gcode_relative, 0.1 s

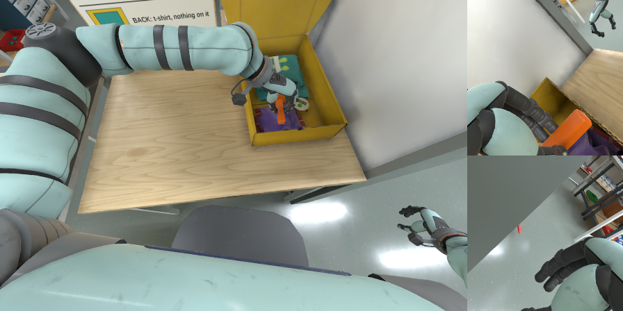R 231 -503 722, -1 0 -100, 88 -47 -1, 30, tips 13 18 105, 18 61 106, 3 61 106. L 465 -81 911, 0 -17 -98, -10 98 -17, 14, tips 13 -25 104, 18 -51 106, 3 -52 105. Base. Head 7 55. Camera 165 7 1271, 38 7 -92, 11 -99 -3

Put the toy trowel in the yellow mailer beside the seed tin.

T1 G91 G1 X0.0 Y0.0 Z0.0 A0.0 B0.0 C0.0 S30.4
T2 G91 G1 X4.4 Y-13.2 Z-0.5 A-0.1 B0.1 C-0.7 S0.0
